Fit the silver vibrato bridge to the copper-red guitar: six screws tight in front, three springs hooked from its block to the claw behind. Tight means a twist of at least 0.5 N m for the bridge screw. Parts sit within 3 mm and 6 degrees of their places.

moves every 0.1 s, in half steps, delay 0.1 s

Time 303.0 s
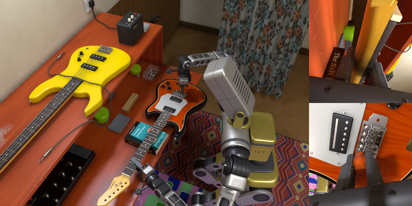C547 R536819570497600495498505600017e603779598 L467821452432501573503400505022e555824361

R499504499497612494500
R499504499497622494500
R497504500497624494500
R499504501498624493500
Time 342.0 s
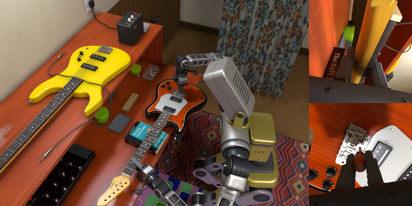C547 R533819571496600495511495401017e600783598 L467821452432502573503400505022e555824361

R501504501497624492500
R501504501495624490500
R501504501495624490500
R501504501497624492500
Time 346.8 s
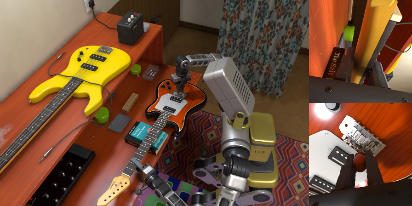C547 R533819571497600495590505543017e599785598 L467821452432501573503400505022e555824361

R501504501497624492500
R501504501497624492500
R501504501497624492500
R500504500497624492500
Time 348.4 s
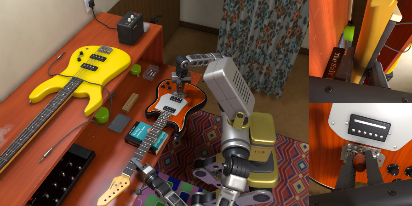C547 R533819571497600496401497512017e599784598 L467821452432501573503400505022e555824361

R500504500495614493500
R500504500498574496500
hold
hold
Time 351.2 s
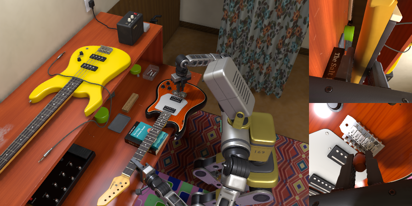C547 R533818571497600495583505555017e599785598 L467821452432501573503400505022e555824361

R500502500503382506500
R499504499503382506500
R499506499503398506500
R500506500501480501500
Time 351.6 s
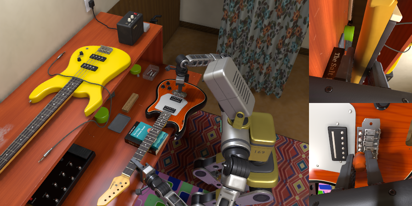C547 R533818571497600495509505599017e598786598 L467821452432501573503400505022e555824361

R500506500498568496500
R500504500497610494500
R500504500497620494500
R500504500497624494500
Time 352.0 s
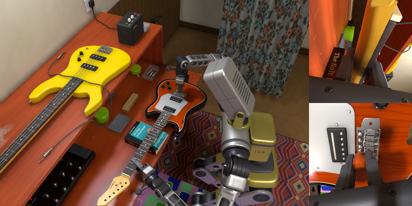C547 R533819571497600495534505594017e599785598 L467821452432501573503400505022e555824361

R499504501497624494500
R499504501498624493500
R499504501498624493500
R499504501498624493500
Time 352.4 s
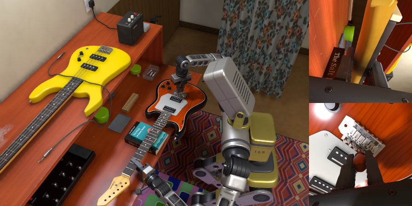C547 R533819571497600495590505543017e599785598 L467821452432501573503400505022e555824361

R499504501498622493500
R499504501498622493500
R500504503498624493500
R500504503498624493500
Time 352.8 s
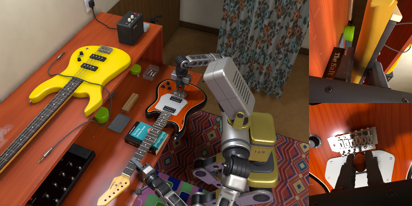C547 R533819570497600495590501456017e599785598 L467821452432502573503400505022e555824361

R501504501498624493500
R501504501497624492500
R501504501497624492500
R501504501497622492500
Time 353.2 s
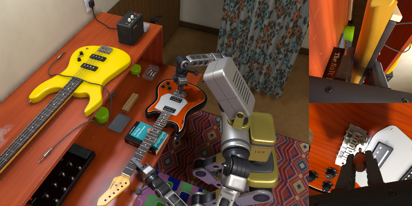C547 R533819570496600495510495401017e600784598 L467821452432501573503400505022e555824361

R501504501497622492500
R501504501497624492500
R501504501497624492500
R501504501497622492500
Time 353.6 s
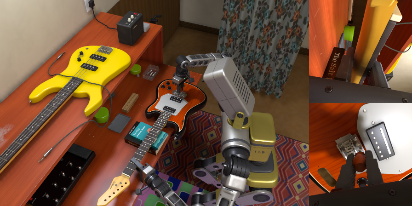C547 R533819571496600495429494430017e600783598 L467821452432501573503400505022e555824361

R501504501497622492500
R501504501497624492500
R500504500495624493500
R500504500495622493500
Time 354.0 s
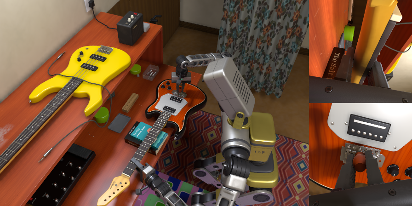C547 R533819571496600496401497512017e600784598 L467821452432501573503400505022e555824361

R500504500495614493500
R500504500497574494500
hold
hold
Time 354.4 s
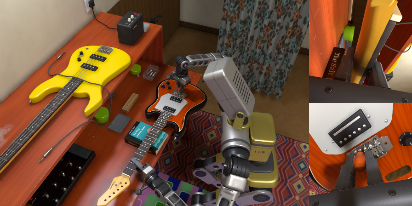C547 R533820571497600496435501576017e600783598 L467821452432501573503400505022e555824361

hold
R500498500501454501500
R501494501502404504500
R500492500503384506500
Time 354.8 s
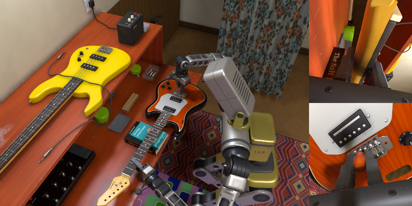C547 R533819571497600496427501568017e599784598 L467821452432501573503400505022e555824361

R500496500503382506500
R499500499503380506500
R497500500503382506500
R499500501503382506500
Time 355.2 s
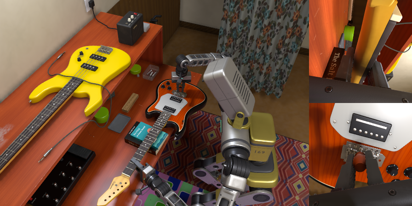C547 R533819571497600495401497486017e599784598 L467821452432501573503400505022e555824361

R500500500503382506500
R500500500505382507500
R499500499505380507500
R499500499503380506500
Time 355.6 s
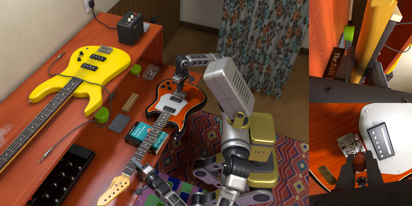C547 R533818571497600495449495414017e599784598 L467821452432501573503400505022e555824361

R499500499503382506500
R500500500503382506500
R500502500503382506500
R500502500503382506500
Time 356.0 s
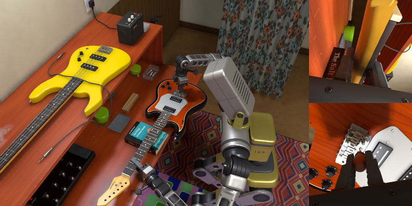C547 R533818571497600496536497407017e599785598 L467821452432501573503400505022e555824361

R500500500503380506500
R500498500503380506500
R500500500503382506500
R500500500503382506500
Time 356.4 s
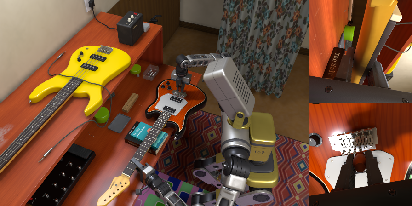C547 R533819571497600495591501459017e599785598 L467821452432501573503400505022e555824361

R500500500503382506500
R500500500503382506500
R500500500503380506500
R500500500503380506500
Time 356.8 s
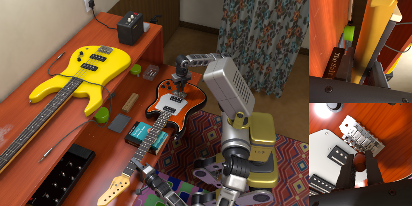C547 R533818571497600495583505555017e599785598 L467821452432501573503400505022e555824361

R500502500503382506500
R500504500503382506500
R499506499504398504500
R499506499501480501500
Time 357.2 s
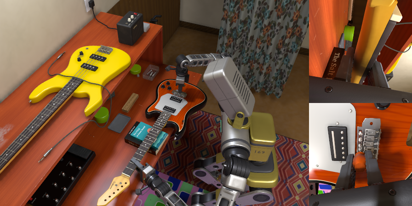C547 R533819571497600495509506599017e599785598 L467821452432501573503400505022e555824361

R500506500498568496500
R500504500497610494500
R499504499497620494500
R499504499497624494500
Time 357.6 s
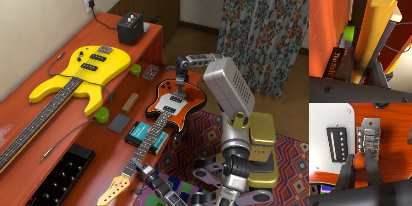C547 R533820571497600495523505597017e599785598 L467821452432501573503400505022e555824361

R499504501498624493500
R499504501498622493500
R499504501498622493500
R499504501498624493500
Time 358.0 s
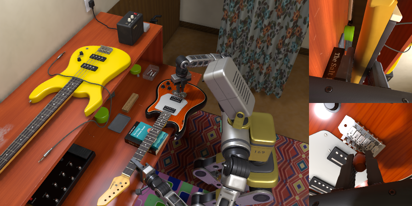C547 R533820570497600495590505542017e599785598 L467821452432501573503400505022e555824361

R499504501498624493500
R499504501498624493500
R500504503498624493500
R500504503498622493500
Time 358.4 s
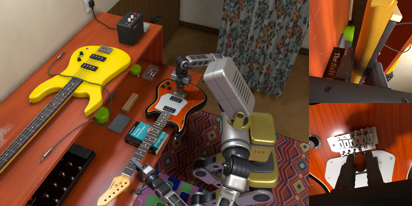C547 R533820570497600495590501456017e599784598 L467821452432502573503400505022e555824361

R500504503497622492500
R501504501497622492500
R501504501497624492500
R501502501497622492500
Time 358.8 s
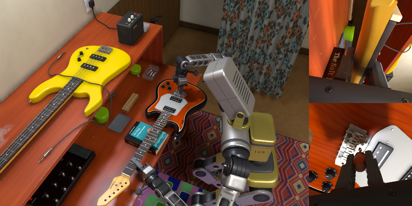C547 R533820570496600495522496402017e600784598 L467821452432502573503400505022e555824361

R501502501497622492500
R500502500497622492500
R500502500497622492500
R500502500495622493500
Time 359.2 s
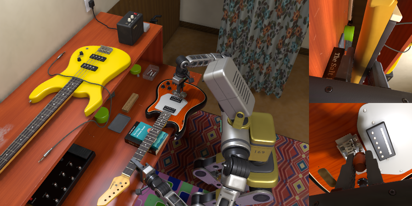C547 R533820571497600495429494430017e599784598 L467821452432501573503400505022e555824361

R500502500495622493500
R500502500497622492500
R500502500495622493500
R500502500495622493500
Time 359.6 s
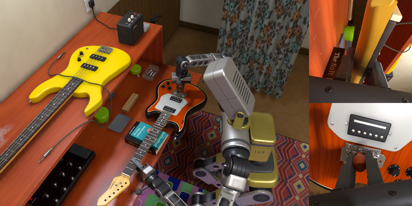C547 R533820571497600495400497501017e599784598 L467821452432501573503400505022e555824361

R500502500498614493500
R500502500498572496500
R500502500499528499500
hold
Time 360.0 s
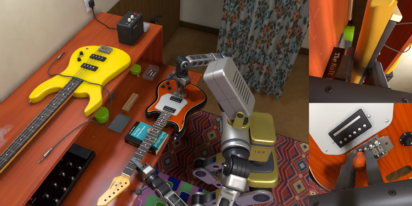C547 R533820571497600495435501576017e600783598 L467821452432501573503400505022e555824361

hold
R500498500501452501500
R500492500503402503500
R499492501503384506500
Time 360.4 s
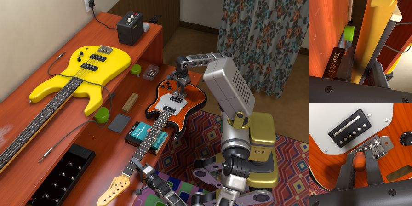C547 R533820571497600495427501568017e600783598 L467821452432501573503400505022e555824361

R499498501503382506500
R500500500503382506500
R499500499503382506500
R499500499505380507500
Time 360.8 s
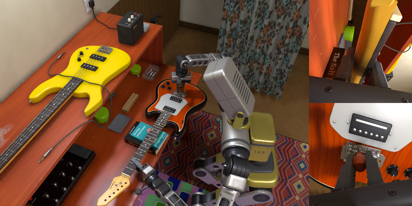C547 R533819571498600495401497486017e599784598 L467821452432501573503400505022e555824361

R499500501503380508500
R500500500503382506500
R499500499503382506500
R499500499503382506500
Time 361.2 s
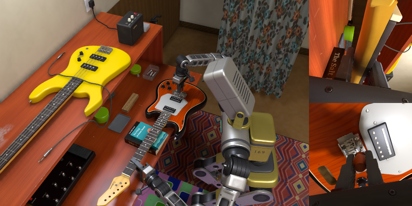C547 R533819571497600495449495414017e599784598 L467821452432501573503400505022e555824361

R500500500503382506500
R500500500503380506500
R500500500503380506500
R500500500503382506500
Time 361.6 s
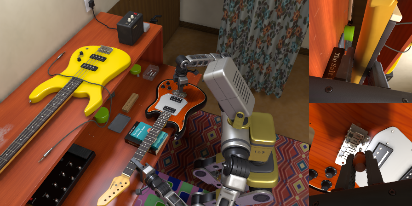C547 R533819571497600495536497407017e599785598 L467821452432501573503400505022e555824361

R500500500503382506500
R499500499503382506500
R499500499503382506500
R499500501503382506500
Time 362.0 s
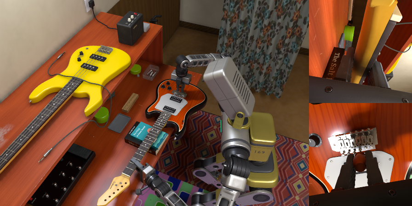C547 R533819571497600495595501469017e599785598 L467821452432501573503400505022e555824361

R500500500503380506500
R500500500503380506500
R500500500503382506500
R500500500503382506500
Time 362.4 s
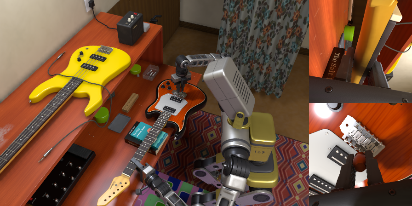C547 R533819571497600495589505546017e599785598 L467821452432501573503400505022e555824361

R500502500503382506500
R500504500503382506500
R500506500503398506500
R500506500501480501500
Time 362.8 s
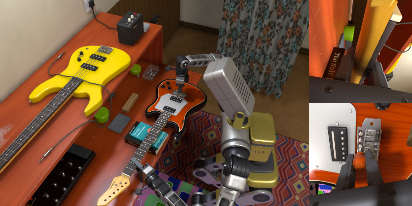C547 R533819571497600495509505599017e599785598 L467821452432501573503400505022e555824361

R499506499498568496500
R499504499497610494500
R497502500497620494500
R497502500497622494500
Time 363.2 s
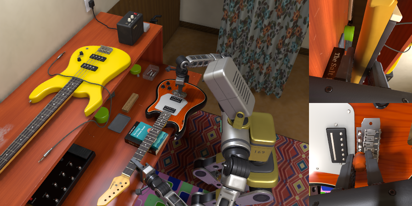C547 R533820571497600495534506594017e600784598 L467821452432501573503400505022e555824361

R499502501497622494500
R499502501498624493500
R499502501498624493500
R499502501497620494500
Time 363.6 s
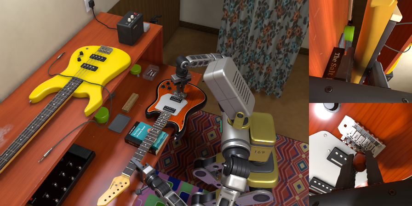C547 R533820571497600495595504531017e599784598 L467821452432501573503400505022e555824361

R499502501498622493500
R499502501498622493500
R499502501498622493500
R499502501498622493500
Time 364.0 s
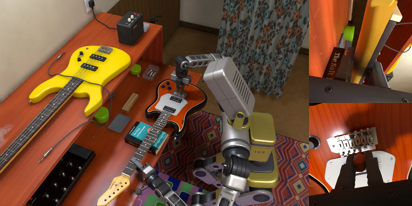C547 R533820570497600495584500446017e599784598 L467821452432502573503400505022e555824361

R500502500497622494500
R500502500497622494500
R500502500498622493500
R499502501498622493500
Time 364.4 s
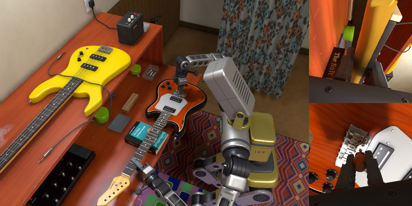C547 R533820571497600495510495401017e600784598 L467821452432501573503400505022e555824361

R499502501497622494500
R499502501498622493500
R499502501498622493500
R499502501498622493500
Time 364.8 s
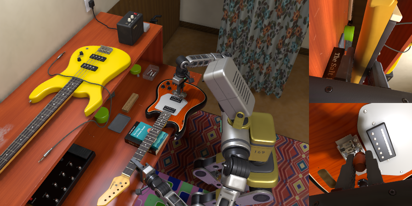C547 R533820571497600495429494430017e600784598 L467821452432501573503400505022e555824361

R499502501498622493500
R499502501498622493500
R500502503498622493500
R501502501498622493500
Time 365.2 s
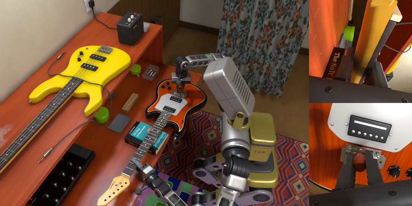C547 R533820570497600495401497512017e600784598 L467821452432502573503400505022e555824361

R501502501498614493500
R501502501497572494500
R501502501500528497500
R500502500
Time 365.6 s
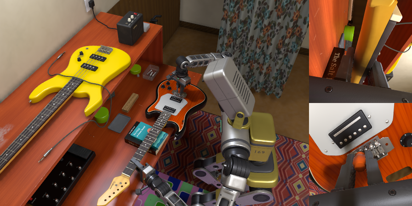C547 R533820571497600495435502576017e600783598 L467821452432501573503400505022e555824361

hold
R500502500501494499500
R500498500501452501500
R500494500503406503500
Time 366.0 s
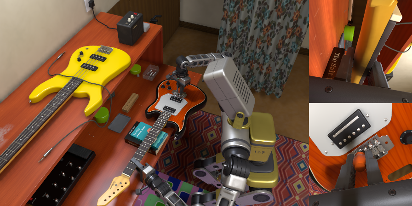C547 R533820571497600495436502577017e600783598 L467821452432501573503400505022e555824361

R499494499503384506500
R497498500503382506500
R499500501503382506500
R500500500502382507500
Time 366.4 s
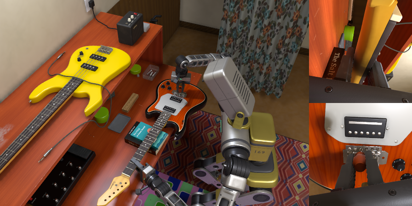C547 R533820571498600495400498508017e599785598 L467821452432501573503400505022e555824361

R500500500502382507500
R499500499505380507500
R499500499505380507500
R500500500503382506500
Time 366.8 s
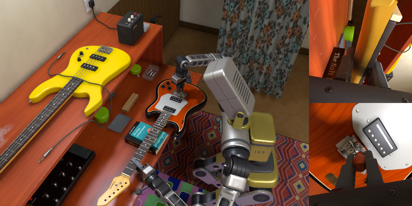C547 R533820571497600495431495427017e599784598 L467821452432501573503400505022e555824361

R500500500503382506500
R500500500503382506500
R499500501503382506500
R499500501503380506500
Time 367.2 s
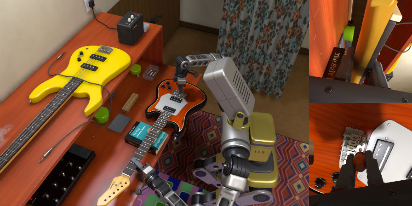C547 R533820571497600496514496401017e599784598 L467821452432501573503400505022e555824361

R499500499503380506500
R499500499503382506500
R500500500503382506500
R500500500503382506500
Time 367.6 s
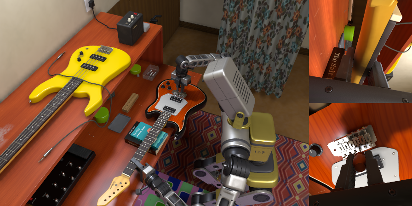C547 R533819571497600495580500440017e599785598 L467821452432501573503400505022e555824361

R500500500503382506500
R500500500503380506500
R500500500503380506500
R500500500503382506500
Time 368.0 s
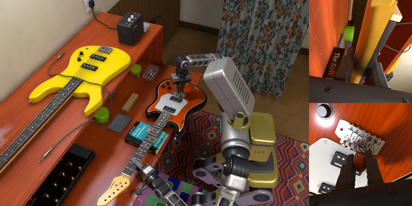C547 R533819571497600495593505535017e599785598 L467821452432501573503400505022e555824361

R500500500503382506500
R499500499503382506500
R499504499503382506500e496514499
R499506501503398506500
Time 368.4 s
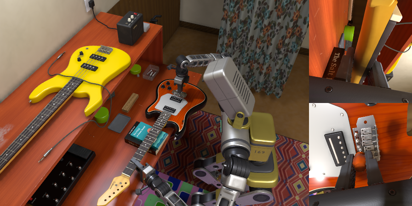C547 R533819571497600495531506595017e599785598 L467821452432501573503400505022e555824361

R500508500501480501500
R500506500498568496500
R499504499498610493500
R499504499497622492500
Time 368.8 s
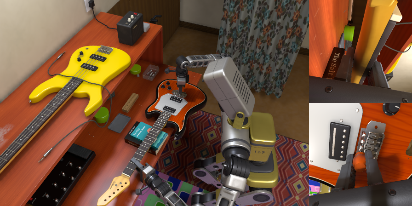C547 R533820571497600495512505599017e599785598 L467821452432501573503400505022e555824361

R499504499495624493500
R500504500497624494500
R500504500497624494500
R497504500498624493500
